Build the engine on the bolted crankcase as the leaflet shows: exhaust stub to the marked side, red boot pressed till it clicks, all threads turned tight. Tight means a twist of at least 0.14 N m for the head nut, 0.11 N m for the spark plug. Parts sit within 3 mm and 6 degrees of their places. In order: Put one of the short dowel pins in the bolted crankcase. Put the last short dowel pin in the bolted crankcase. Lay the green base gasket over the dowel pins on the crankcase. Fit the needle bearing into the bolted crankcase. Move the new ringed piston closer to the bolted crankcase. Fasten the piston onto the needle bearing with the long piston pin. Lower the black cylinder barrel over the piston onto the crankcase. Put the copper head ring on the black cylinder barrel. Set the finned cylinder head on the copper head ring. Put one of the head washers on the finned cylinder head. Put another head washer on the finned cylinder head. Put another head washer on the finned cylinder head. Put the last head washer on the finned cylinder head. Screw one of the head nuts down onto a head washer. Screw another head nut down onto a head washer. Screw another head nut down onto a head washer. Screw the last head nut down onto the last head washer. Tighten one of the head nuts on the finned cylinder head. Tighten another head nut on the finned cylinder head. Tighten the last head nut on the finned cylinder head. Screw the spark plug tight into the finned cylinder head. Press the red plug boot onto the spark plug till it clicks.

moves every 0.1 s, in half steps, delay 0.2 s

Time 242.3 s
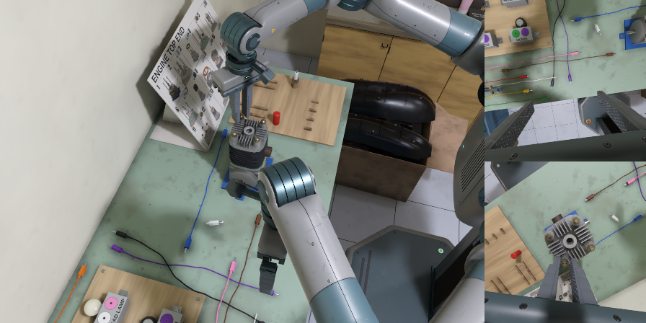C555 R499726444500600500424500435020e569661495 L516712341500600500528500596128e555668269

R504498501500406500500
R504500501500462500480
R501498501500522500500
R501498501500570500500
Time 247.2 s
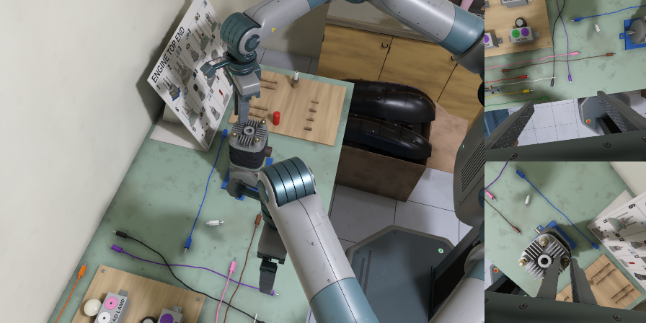C555 R499726444500600500445500583020e570656493 L516712341500600500528500596128e555669269

R503498503500350500500
R503498500500352500500e494514497
R503498500500356500500
R503498500500358500500
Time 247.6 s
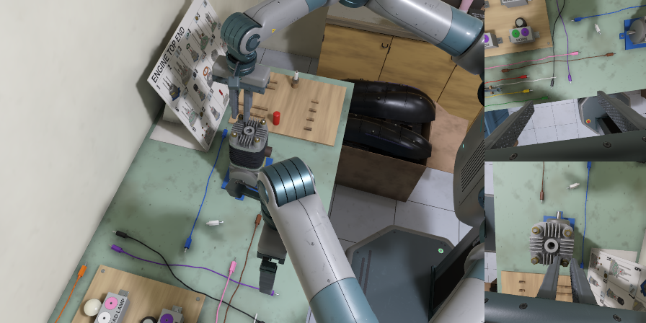C555 R499727444500600500401500513020e569660494 L516712341500600500528500596128e555669269

R504498501500358500500
R503500503500354500500
R503498503500352500500e492520497
R503498500500362500500
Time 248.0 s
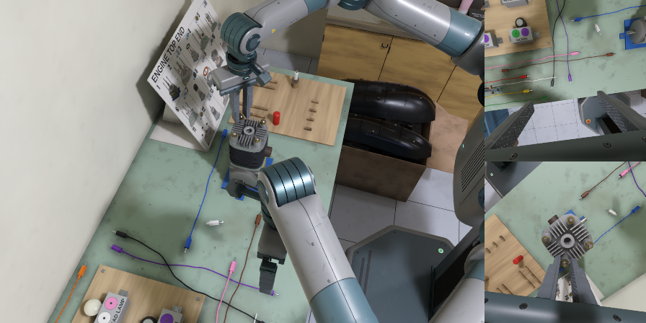C555 R499726444500600500422500437020e569662495 L516712341500600500528500596128e555669269

R504498501500402500500
R504498501500452500480
R504498501500506500500
R501498501500548500500
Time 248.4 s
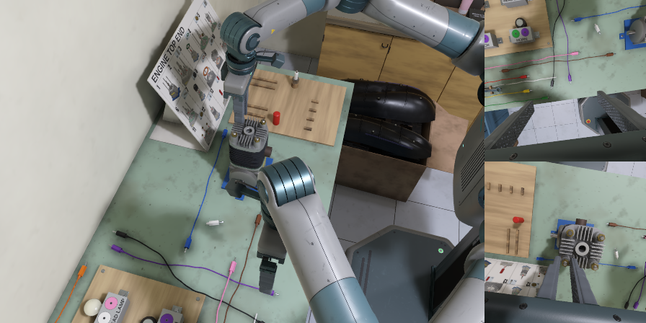C555 R499726444500600500482500402020e568664495 L516712341500600500528500596128e555669269

R501498501500590500500
R501498501500620500500
R501498501500640500500
R501498501500646500500e501478487
